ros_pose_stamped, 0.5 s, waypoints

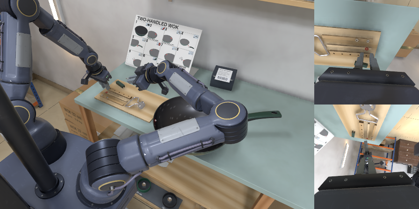R 462 12 181, 8 85 -52, -96 -7 -26, 8. L 488 202 54, 30 0 -95, 2 100 1, 18. Base. Camera -159 -480 746, 64 37 -67, 50 -86 0
right_pose: {position: {x: 0.4622, y: 0.0120, z: 0.1815}, orientation: {x: -0.679, y: 0.545, z: 0.271, w: 0.409}}
right_gripper: {position: 0.0081}
left_pose: {position: {x: 0.4884, y: 0.2019, z: 0.0537}, orientation: {x: 0.009, y: 0.988, z: 0.002, w: 0.153}}
left_gripper: {position: 0.0175}
base: {forward: 0.0000, left: 0.0000, turn_left: 0.000}

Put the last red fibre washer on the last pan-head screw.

right_pose: {position: {x: 0.4487, y: -0.0283, z: 0.2035}, orientation: {x: -0.568, y: 0.572, z: 0.416, w: 0.420}}
right_gripper: {position: 0.0059}
left_pose: {position: {x: 0.4884, y: 0.2019, z: 0.0497}, orientation: {x: 0.009, y: 0.988, z: -0.003, w: 0.157}}
base: {forward: 0.0000, left: 0.0001, turn_left: 0.000}
